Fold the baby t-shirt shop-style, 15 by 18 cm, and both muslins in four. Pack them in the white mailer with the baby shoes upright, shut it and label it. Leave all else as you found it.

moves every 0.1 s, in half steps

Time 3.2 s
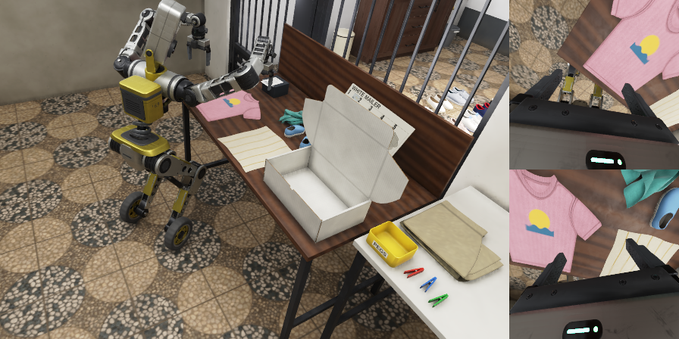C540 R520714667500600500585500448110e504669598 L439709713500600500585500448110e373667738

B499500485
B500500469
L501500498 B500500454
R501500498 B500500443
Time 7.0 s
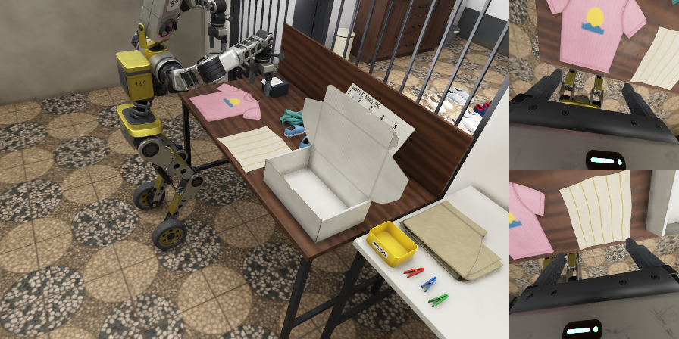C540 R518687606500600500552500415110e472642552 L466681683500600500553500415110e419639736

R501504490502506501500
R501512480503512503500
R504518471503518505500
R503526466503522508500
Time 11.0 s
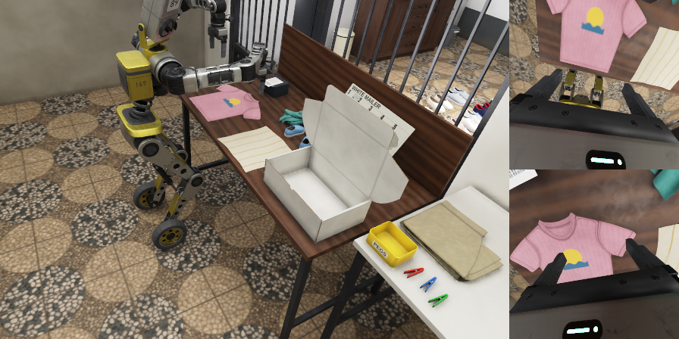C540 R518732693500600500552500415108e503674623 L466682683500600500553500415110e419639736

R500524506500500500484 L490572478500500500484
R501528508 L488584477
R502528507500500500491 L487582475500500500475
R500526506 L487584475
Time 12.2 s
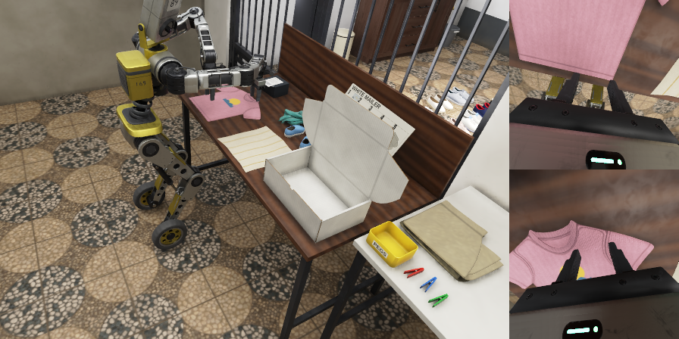C540 R518749698500600500552500415052e501683628 L458737667500600500552500414053e434658731

R502528507500502500492 L488582474500500500491
R502528507 L488582474
R500524506 L490576478
R499514504 L493546486
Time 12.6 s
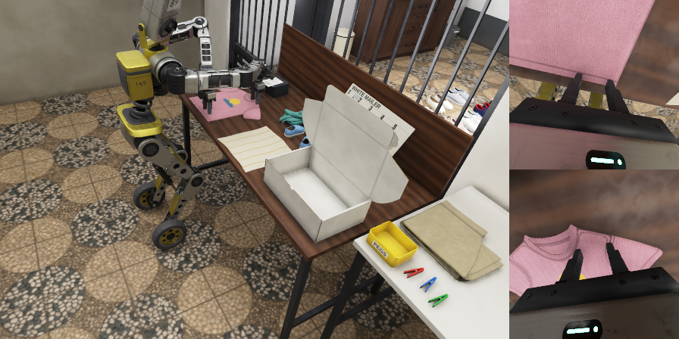C540 R518755699500600500551500414044e500686630 L456754661500600501552501414044e440667725

L497514495
R500500500 L500500500
hold
hold
hold
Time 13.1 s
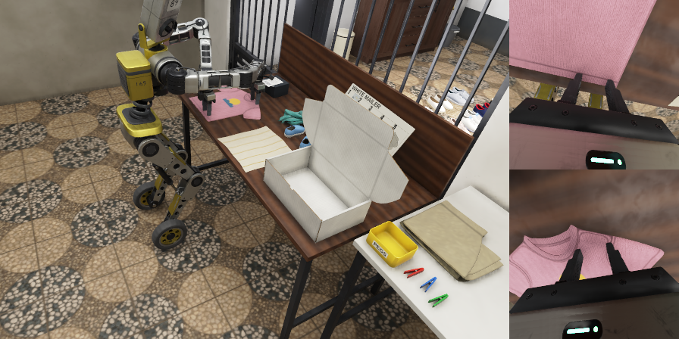C540 R518755699500600500551500414044e500687631 L456755661500600500552500414044e441668724

R500510500 L500510500
R500518500 L500518500
R500514500 L500514500
hold
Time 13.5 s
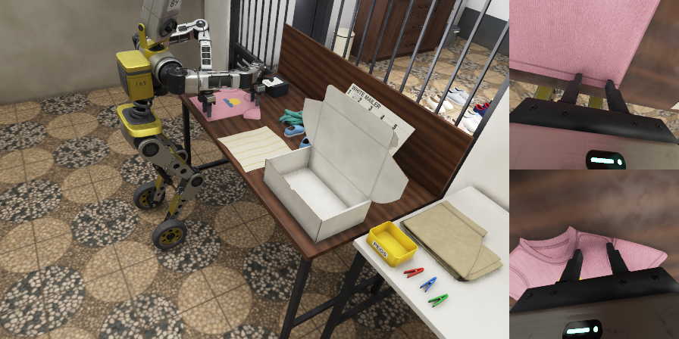C540 R518758699500600500551500414044e500688631 L456757661500600500552500415044e441670724

hold
R500502500 L500502500
R500504500 L500504500
hold
hold
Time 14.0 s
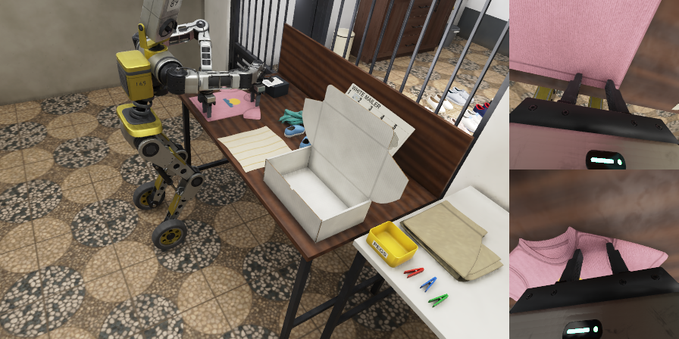C540 R518758699500600500551500414044e500688631 L456758661500600500552500415044e441670724

hold
R500504500 L500502500
L500504500
R500504500 L500504500
hold
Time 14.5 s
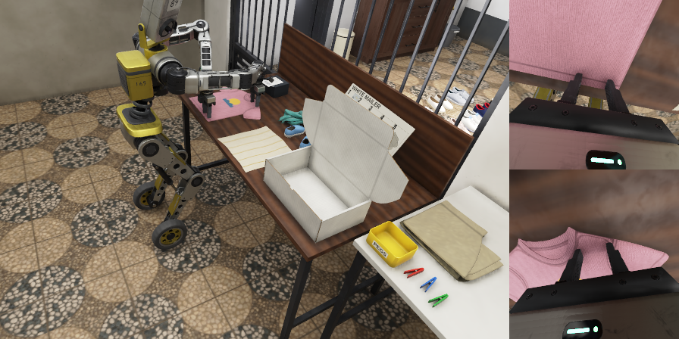C540 R518759699500600500551500414044e499689631 L456758661500600500552500414044e441670724

hold
hold
R500502500 L500502500
R500504500 L500504500
L500504500
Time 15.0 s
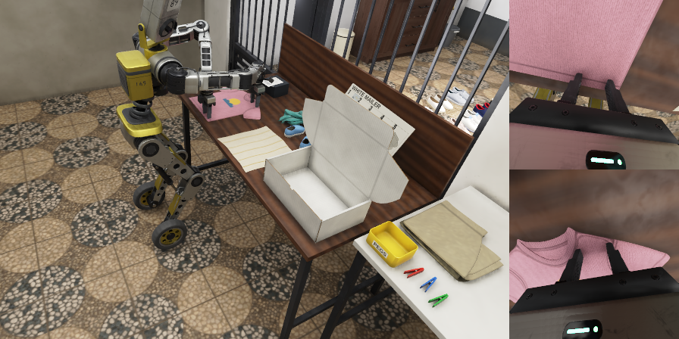C540 R518759699500600500551500414044e499689631 L456759661500600500552500414044e442671724

hold
hold
R500502500 L500502500
R500504500 L500504500
R500504500 L500504500
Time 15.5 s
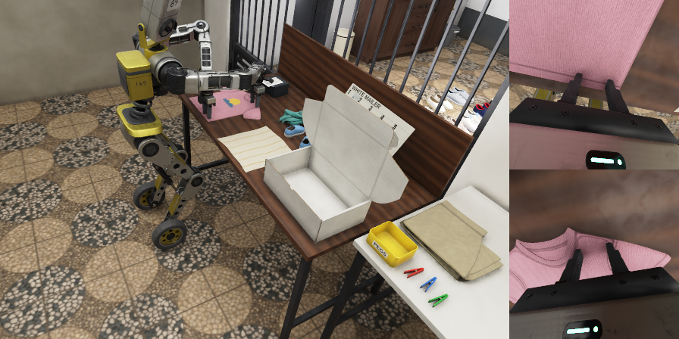C540 R518760699500600500551500414044e499689631 L456760661500600500552500414044e442671723

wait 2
R500502500 L500502500
R500504500 L500504500
R500504500 L500504500
hold
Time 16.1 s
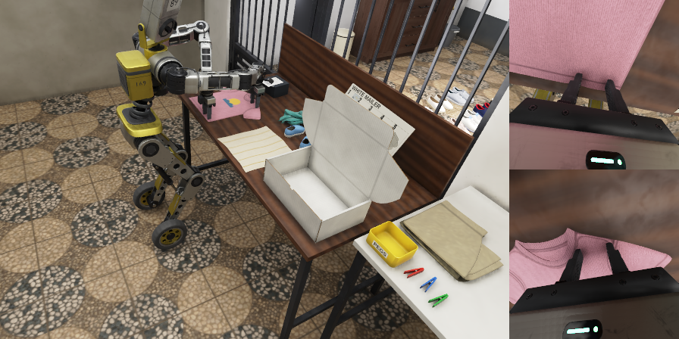C540 R518760699500600500551500414044e499690631 L456760661500600500552500414044e442671723

hold
R500502500500500500494 L500502500500502500494
hold
hold
hold
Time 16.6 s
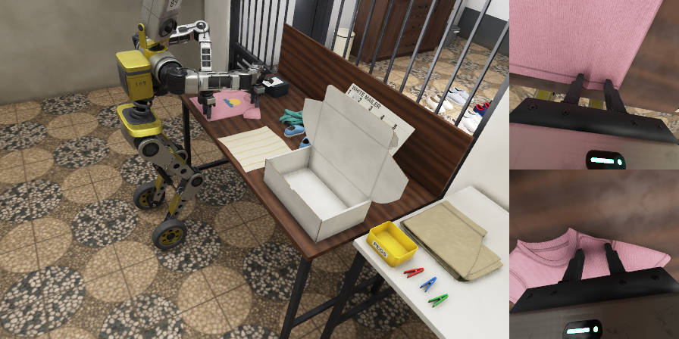C540 R518760699500600500551500414038e499690631 L456760661500600500551500414038e442671723

R500504500500500500494 L500504500500500500495
hold
hold
hold
R500502500500500500495 L500502500500500500494
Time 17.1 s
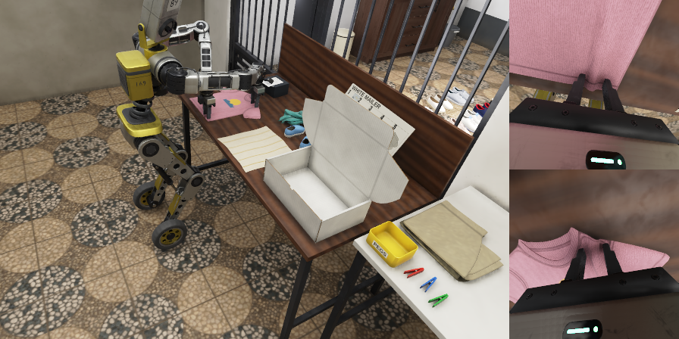C540 R518760699500600500551500414032e499690631 L456760661500600500551500414033e442671723

hold
hold
hold
R501504498500500500494 L500504500500500500495
hold
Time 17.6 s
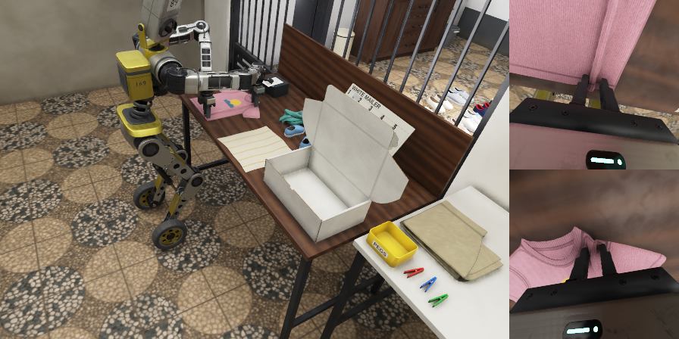C540 R518760699500600500551500414021e499690631 L456760661500600500551500414022e442671723

hold
hold
R500504500499500502495 L499504502499500502494
hold
hold
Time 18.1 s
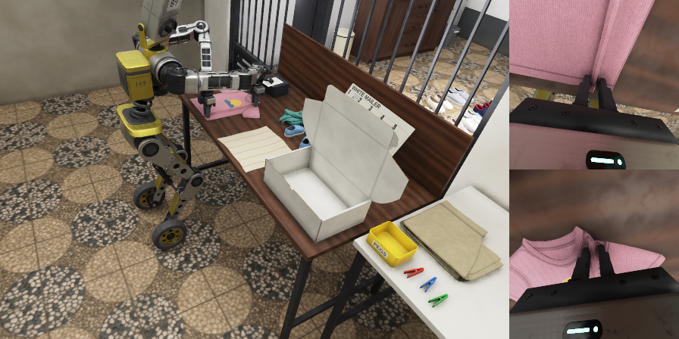C540 R518760699500600500551500414017e499690631 L456760661500600500551500414016e442672724

hold
R501504498500500500494 L500504500500500500494
hold
hold
hold
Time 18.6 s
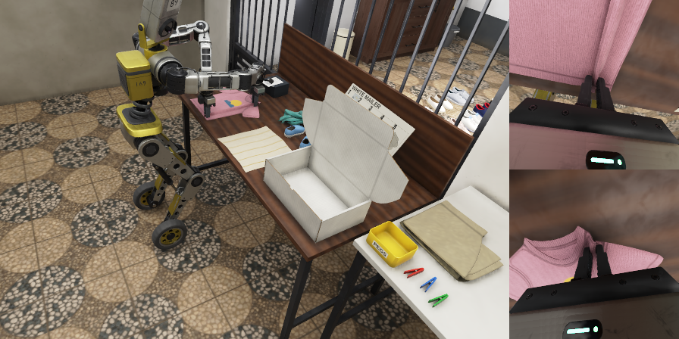C540 R518760699500600500551500414011e499690631 L456760661500600500551500414011e442672724

R500504500500500500497 L499504502500500500497
R500504500500500500497
hold
hold
R501504498500500500495 L500504500502500501495
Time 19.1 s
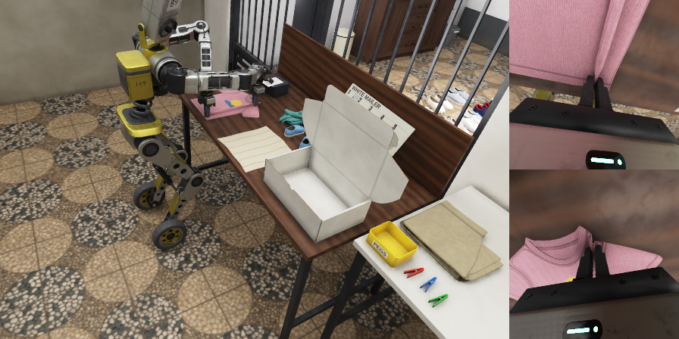C540 R518760699500600500551500414006e499690631 L456760661500600500551499414006e442672724

hold
hold
hold
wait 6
R503490497 L500490500
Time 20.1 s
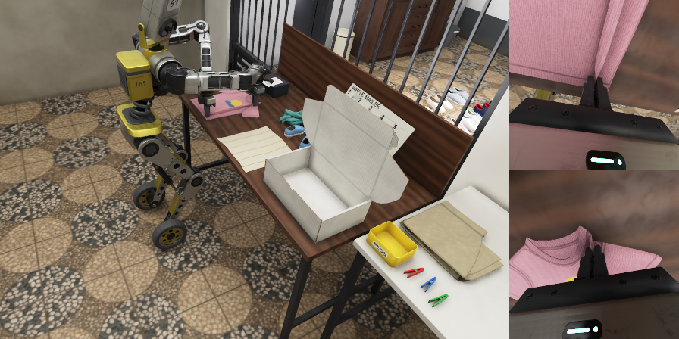C540 R518760699500600500551501414004e499690631 L456760661500600500551500414004e442672723

R503476497 L501476498
R503468497 L503470497
R502468494 L502468494
R504468495e504474493 L502468494
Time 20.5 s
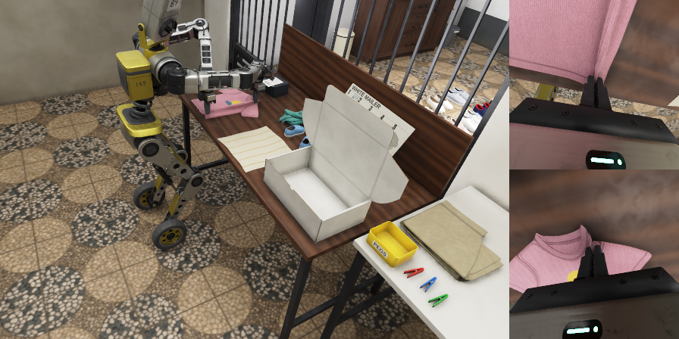C540 R519754698500600500551500414004e500687629 L456754661500600500551500414004e441668724

R503466497 L504466495498500499500
R505456491500500497500 L505456491495500496500
R509444487 L509444484491500495500
R512438484501500498500 L511438481491500495500
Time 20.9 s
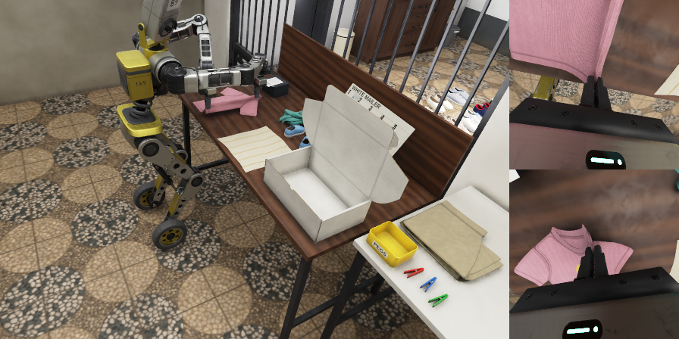C540 R520745696501600501551500414004e502681627 L457744658502600497551496414004e439664725

R509438484501498498500 L510438482491500495500
R510438485501500496500 L510438482490500494500e485470508
R510438485501500496500 L511438481488500495500
R510438485e500464484 L511438481488500495500
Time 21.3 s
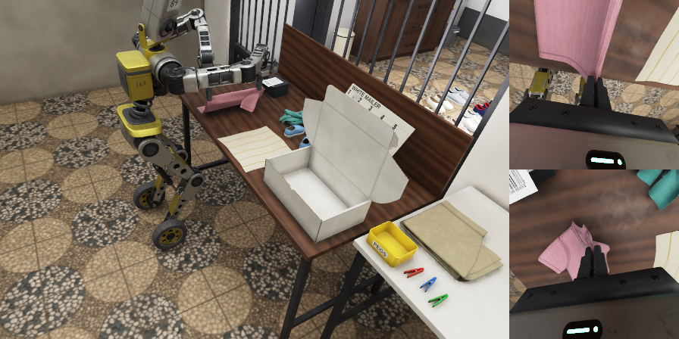C540 R522731693504600502552500414004e503674622 L460731654506599489551488415004e436658727

R510438485501500498500 L511438481490500494500
R513442479503500497500 L514440478490500494500
R515444476503500497500 L516444472490500494500
R517446475501500496500 L518446470488500492500
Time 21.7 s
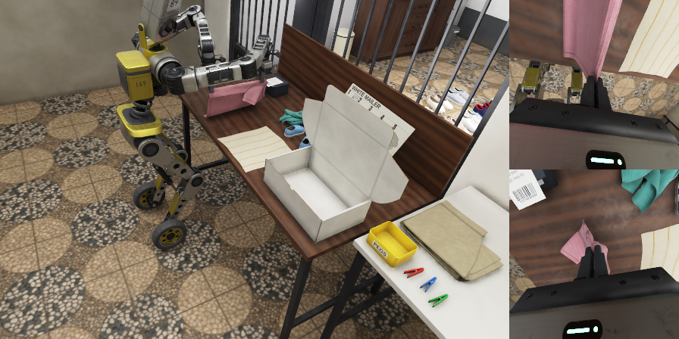C540 R525718689505600503552500414004e503668617 L463717649511598482550479416004e435654727

R515446476501500496500 L516446469488500492500
R517444475503500497500 L518444470487500494500
R518446473503500497500 L518444470487500494500
R518446473 L516444472488500492500
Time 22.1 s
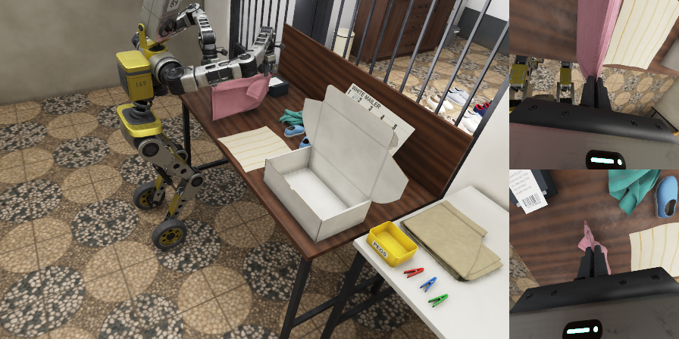C540 R529706683508600505552500414004e503663612 L467705643516595473549469419004e434651726

R515446476501500496500e495470485 L516444472488500492500
R517446475 L516444472488500492500
R517446475503500497500 L518444470488500492500
R517446475503500497500 L518446470487500494500
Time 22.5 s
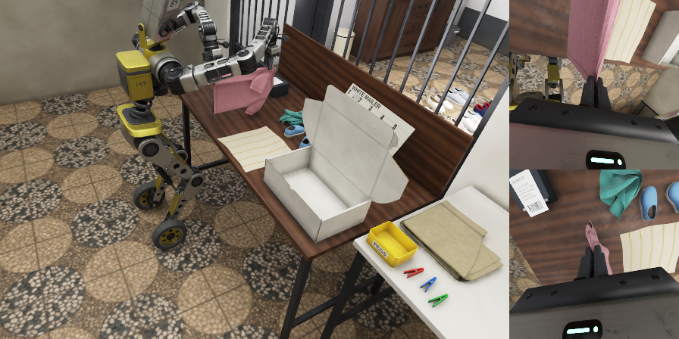C540 R532695678510599506552500414004e502657609 L470694638521592466547460421004e434648724

R515450476501500496500 L515450473487500494500
R509468487 L509468484
R504490495 L502488494
hold
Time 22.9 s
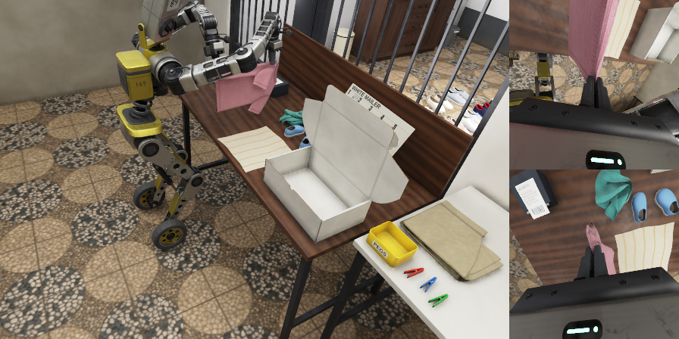C540 R534686674512599507552500414004e501655607 L472685633524589460546453424004e434647722

hold
hold
hold
hold
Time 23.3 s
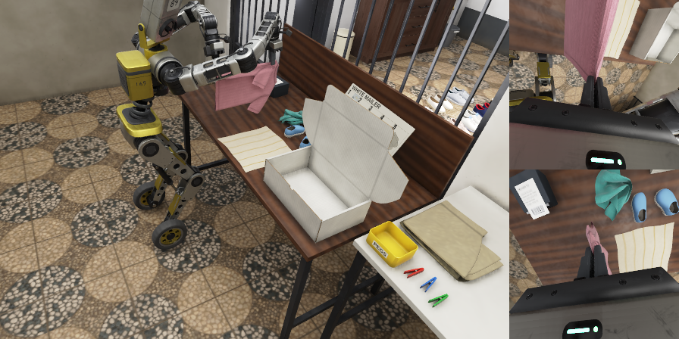C540 R534687674512599507552500414004e501655607 L472685633524589460546453424004e434647722

hold
hold
hold
hold
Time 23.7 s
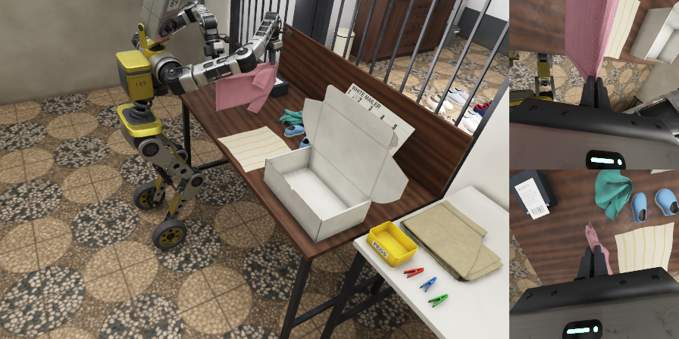C540 R534687674512599507552500414004e501655607 L472685633524589460546454424004e434647722

hold
hold
hold
hold
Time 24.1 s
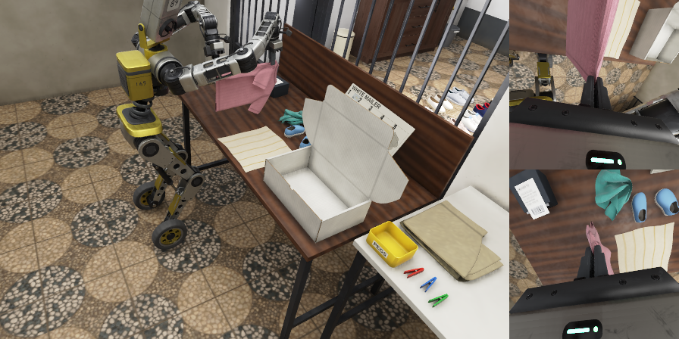C540 R534687674512599507552500414004e501655607 L472685633524589460546454424004e434647722

hold
hold
hold
hold
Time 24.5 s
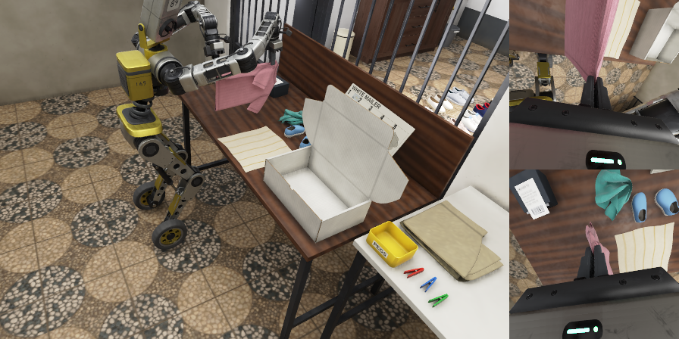C540 R534687674512599507552500414004e501655607 L472685633524589460546454424004e434647722

hold
hold
hold
hold
hold
